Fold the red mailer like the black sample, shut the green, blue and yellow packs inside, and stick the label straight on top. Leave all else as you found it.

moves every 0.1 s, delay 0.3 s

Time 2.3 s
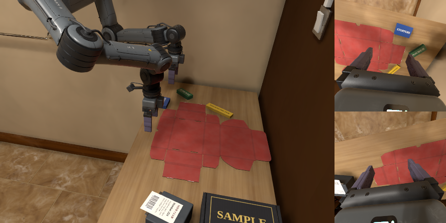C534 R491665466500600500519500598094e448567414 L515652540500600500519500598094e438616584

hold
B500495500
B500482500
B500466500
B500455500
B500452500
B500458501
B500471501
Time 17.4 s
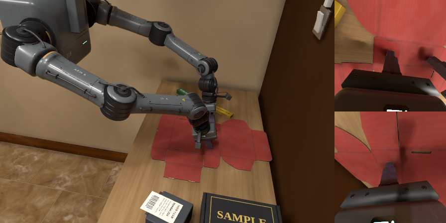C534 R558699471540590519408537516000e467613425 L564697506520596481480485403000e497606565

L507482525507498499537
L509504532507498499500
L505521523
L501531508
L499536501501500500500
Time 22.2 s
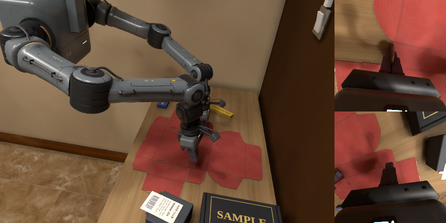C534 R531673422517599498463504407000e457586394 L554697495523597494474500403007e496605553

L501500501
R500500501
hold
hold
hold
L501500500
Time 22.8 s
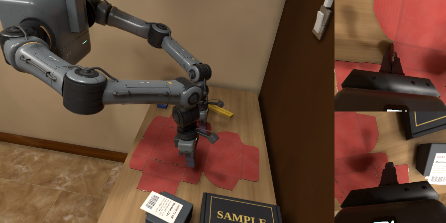C534 R529673418517598495472500404000e455584390 L553697495523597494472500404007e496605555

hold
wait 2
R500519501
R500538501e506516507
R499544501
R500541500
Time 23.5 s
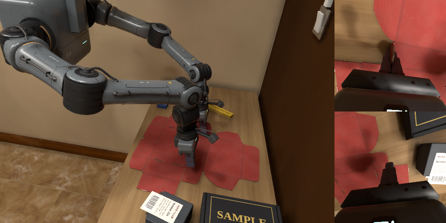C534 R529674418517598495472500404000e455584390 L553697495523597494472500404007e496605555

R499537499
R500531500
R500521500
R500511501
R502504505
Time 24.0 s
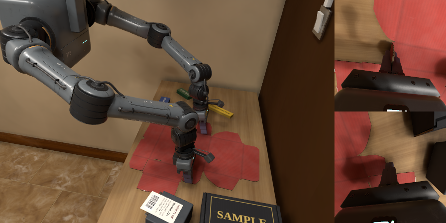C534 R529696418516599495472500404000e457595394 L553697495523597494472500404007e496605554

R503502509
R503501510
R503498508
R503492508
R502486506502500499500 L499500498499500500500
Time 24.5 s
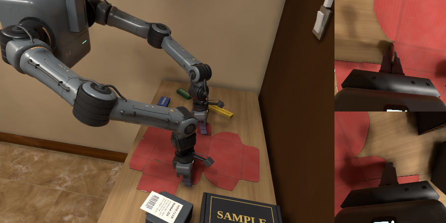C534 R529700419516599494471499404000e458598397 L553697494523597494472500404007e496604554

R503481508508499497500
R504478512514497496500
R506479517518496494500
R508483524518497494500
R510489532515497495500
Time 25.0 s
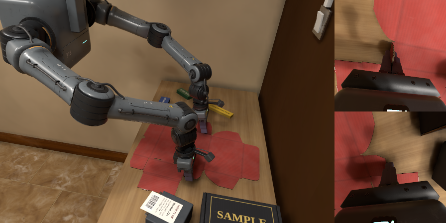C534 R530694422518598502473507404000e457596395 L554697496523597495472501404007e496604555

R512496540510498496500
R511503540
R511505535500500500500
R510513528496501502500
R508519523493501503500
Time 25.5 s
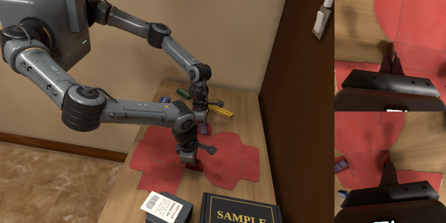C534 R534688436525593526478531408000e452597390 L553697494523597493472500404007e496605555

R505521517491502503500
R503519510490502503500
R501512504
R501504501498500500500
hold
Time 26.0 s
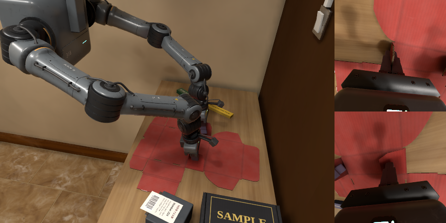C534 R538697449521597515475520405000e463601405 L553697495523597493472500404007e496605555

hold
L499500499500500500510
hold
hold
hold
hold
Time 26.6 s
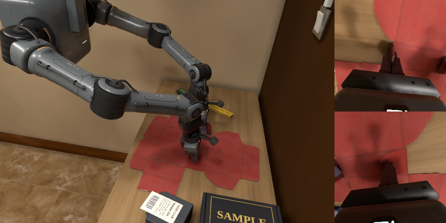C534 R538698450520597511475516405000e465601409 L553697495523597494472501404007e496605555

hold
hold
hold
hold
hold
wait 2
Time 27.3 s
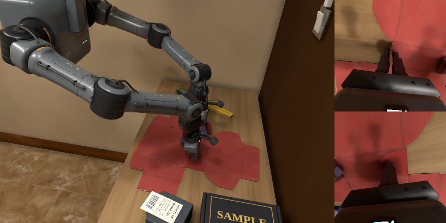C534 R538698450520597511475516405000e465601409 L553697494523597494472500404017e496605554

R500483501498501500500e503487498 L500479500
R500464503496501501500 L499459501
R499456506496500501500 L496454505500500501500e508474519
R490462508497500502500 L488463511500500502500
R473480510499500503500 L475482521501500504500
R460497512502500504500 L465499529502500506500e503491534
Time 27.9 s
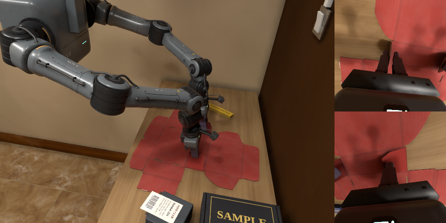C534 R538691451520598508474513404000e466596409 L553689495523597494472500404017e498601558

R455505513503500504500 L461506532502500506500e503486532
R456506513503500504500 L461506532502500506500e500489533
R456506514504500504500 L461506533502500507500e499488530
R455507514504500504500 L461506533502500507500e497493530
R455507513504500504500 L461506532502500506500e496493529
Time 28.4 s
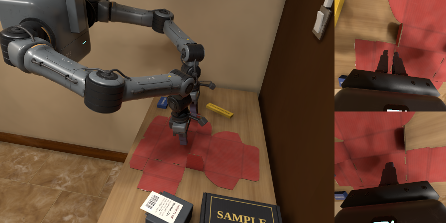C534 R523682456515599507474511404000e463592402 L538680506516599495472500404017e500592574

R456506514504500504500 L461506532502501506500e496491525
R456506514503500504500 L461505532502501506500e494496526
R459506512503499503500 L464505530502500506500e493500525
R475504507 L478504518e495502516
R492501502501500501500 L493501505e498501506
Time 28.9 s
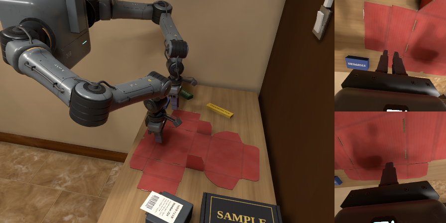C534 R498685463508599514472516405000e455596393 L516683523505600498472500404017e497587591

hold
hold
hold
hold
R501511500 L501510500500500500483
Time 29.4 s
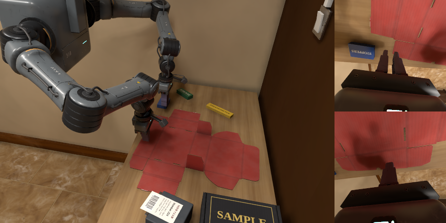C534 R486686466505598517472518406000e452598391 L506684531500600500472500404017e495587598

R501522500 L502519500
R500524501 L501524500
R500520501 L500524500
R501516500 L501525500500500500500
R500514500 L500524500
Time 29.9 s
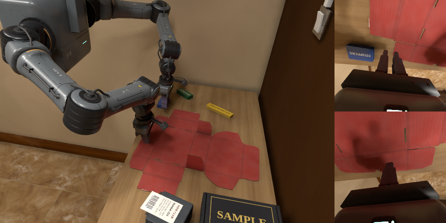C534 R487691466505598517472518405000e452601391 L506688531500600500472500404017e495590597

R500512499 L500517500
R500509500 L500510500
R500506500 L499504495
L497503491
L497502490
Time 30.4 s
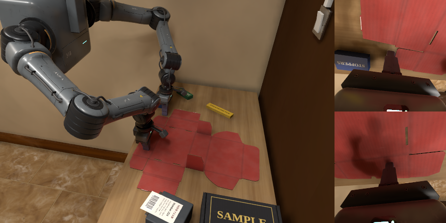C534 R487700466505598517473518405000e452606393 L506701531499600500472500404000e495597595

L497499493
L497494495
L497488494497501501500
L496483491493501503500
L495480488488500504500
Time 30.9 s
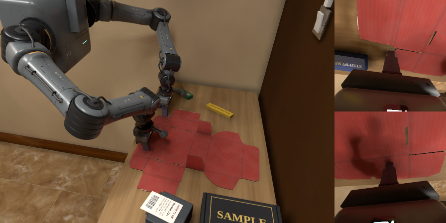C534 R487700466505598517473517405000e452606393 L506701530500600501472501404000e495597593

L494481484485500505500
L492484479483501506500
L490487471484501505500e494502514
L488492465486500504500e499504501
L488497468491500503500
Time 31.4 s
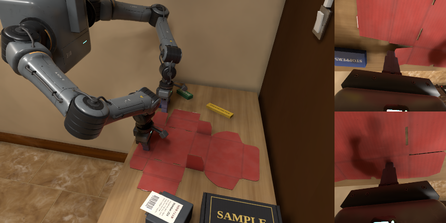C534 R487700466505599516473517405000e452606393 L506692527496599488473487405000e493594601

L490500470
L490506471501500500500
L491512473505500499500
L492517479507500498500
L494519483508500497500
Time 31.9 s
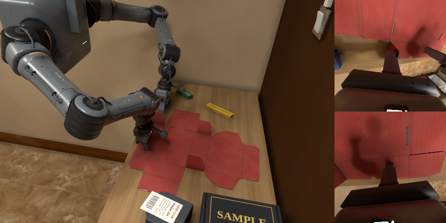C534 R487700466505598517473518405000e452606393 L501689511490594469473467409000e493597601

L496519490508500497500
R499503498 L498516495507500498500
R496493487498500501500 L499509499
R491483474496500501500e492483486 L500505500501500499500
R487485461494500502500e487481481
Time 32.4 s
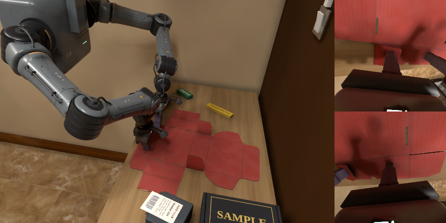C534 R487700466505598517473518405000e452606393 L497698500494598481473480406000e497601581

R486493452493500503500
R485498449492500503500
R485500451492500502500
R489509464495500501500
R493518479497500501500
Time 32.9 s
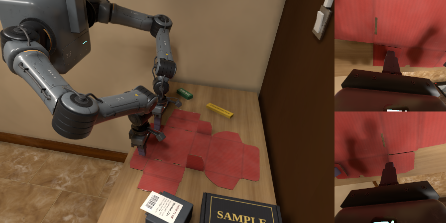C534 R483695450502600509472509404000e446599385 L497699500495599484472484405000e498602578

R497517491
R500511498
R501505505
R502502509
R503501510
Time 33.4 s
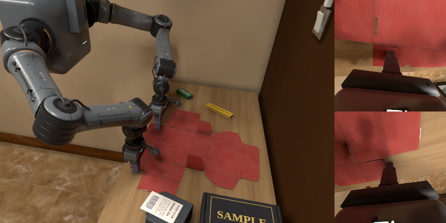C534 R478700434500600500472500404000e439599380 L497699500495599485472484405000e498602578

R502499508
R502493509
R503486509503500499500
R504481511508500497500
R504480514514500495500
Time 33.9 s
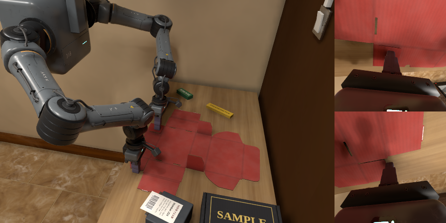C534 R478701434500600499472499404000e441600381 L498699499495599485472484405000e498601578

R506481520518500494500e475493484
R508484525519500494500e479495488
R510489534516500495500
R511496538511500496500
R510499535
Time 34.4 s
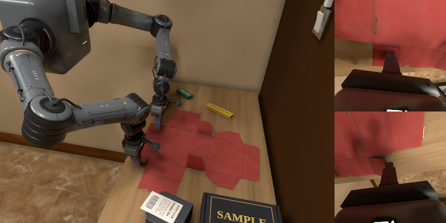C534 R479692438504599514472515405000e434596375 L498699500496599485472485405000e498601578

R510502531501500500500 L498503501
R508508527498500501500 L497493500501500500500
R506513522496500501500 L497480499503500500500
R504516516494500502500 L499471497503500499500
R504517512493500502500 L500469498503500499500
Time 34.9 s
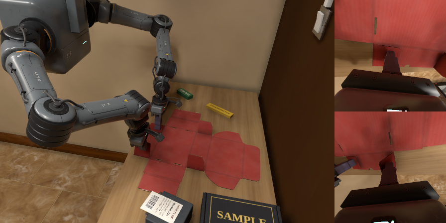C534 R485689456509595530473532409000e438599378 L498699500496599484472484405000e498601578

R503516508493500502500 L499470498503500499500e504477492
R502514505493500502500 L499472498503500499500e504473490
R501508502495500501500 L500483499
hold
R500503500
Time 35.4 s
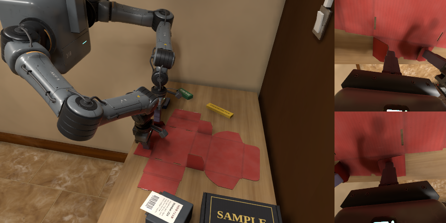C534 R487697465506598520473521406000e450604390 L497684499497599490472490405000e500592575

hold
hold
L500500500
hold
hold
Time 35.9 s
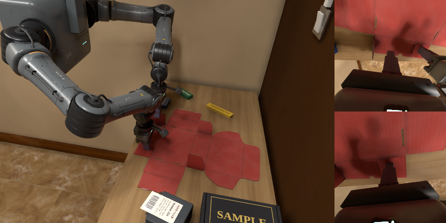C534 R487699465505599515472516405000e453604393 L497680498497600491472491404000e500588573

Le499508502
Le498516503
R500501500500500500536 L500501501500500500536e498515503
R501486502498500501500 L502501504499500494500e498511508
R502466505496500501500 L506500508497500486500e499503514
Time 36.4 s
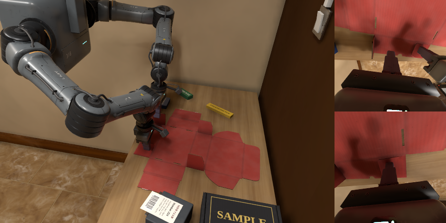C534 R487699465505599515472516405000e453604393 L497680498497600491472491404000e500590574

R508457504496500501500e516469508 L507500509495500481500
R515460498496501502500e517461510 L506500508494499479500
R527474488496501502500e513472510 L506500507494499478500
R537493479497500501500e508487508 L505500507494499478500
R541502475498500501500 L505499508494499478500
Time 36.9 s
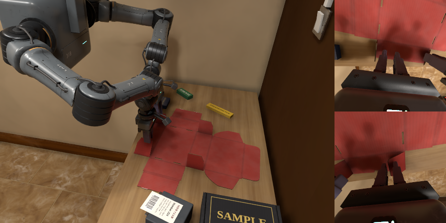C534 R490685467503599510472511405026e457597396 L499680502519597487470493405029e499594579

R542503474498500500500 L505498507494499478500
R543503475498500500500 L505497507494499477500
R542503475498500500500 L504497507494499478500
R534502479498500500500 L501498502494500482500e485546507
R526501484498500500500 L503498503496499486500e478555527
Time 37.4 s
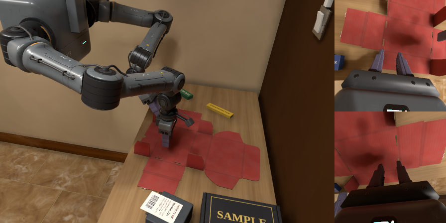C534 R511682455501600505471505404036e462588401 L502680506558579479470496405036e498597581

R520502488 L504499508498498488500e485531521
R521502488499500499500 L504498508498499488500e497506505
R528502483498500500500 L503497505496499485500e503496494
R536502477 L503496505496499484500e503496491
R529501484498500500500 L502498505498500490500e502498492
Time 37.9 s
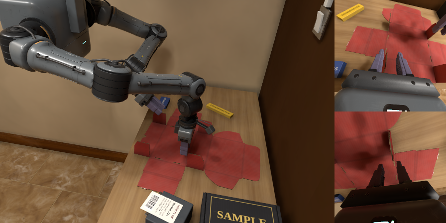C534 R527683446501600502471503404036e467588409 L503678509578557475471498404036e492615586

R512501493 L500499501499500496500e501499496
Le500500499
hold
hold
R501500501 L501500501
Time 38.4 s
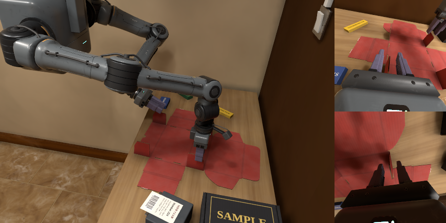C534 R540683439500600500471500404036e473589422 L504677510588540474471500404036e493614583

R500503501 L501504501
R499513500 L501514501500501500500e505492484
R499522500500501500500 L501521501e508488474
R499523500 L501522501e504493475
R500521501 L501521501e502500478
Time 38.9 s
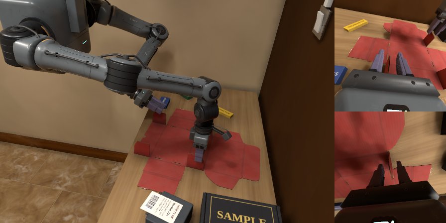C534 R540685439501600499471500404036e473589422 L504679511587541474471500404036e493614582

R500521500 L500522500e499503479
R500519500 L500519500e498504483
R500510500 L499510500e499503491
Le500501498
L500500500
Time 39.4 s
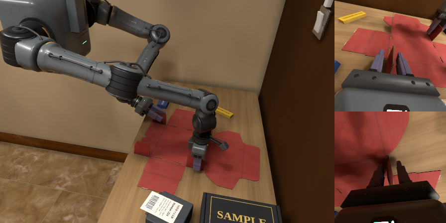C534 R539697439500600499470500404036e473597427 L504691511587540473470500405036e495611569

hold
R500499500500500500464 L500500500500500500464
hold
R500500500
hold
hold
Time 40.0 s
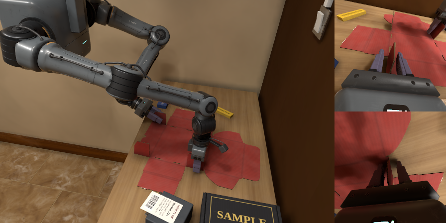C534 R539698439501600499470500404036e473598428 L504692511587540473470500404036e495612567

hold
hold
hold
hold
hold
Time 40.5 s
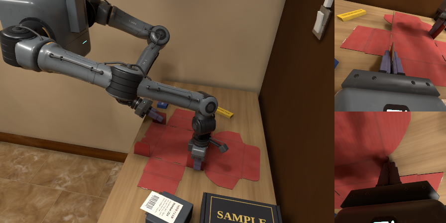C534 R539698439501600499470500404006e473598428 L504692511587540473470500404007e495612567

L503499498502501509500
L505498496505501518500
L508498496507500521500e511422457
L508499498507499521500e504420469
L508499498507500521500e502438499
L507500497507500522500e504466527
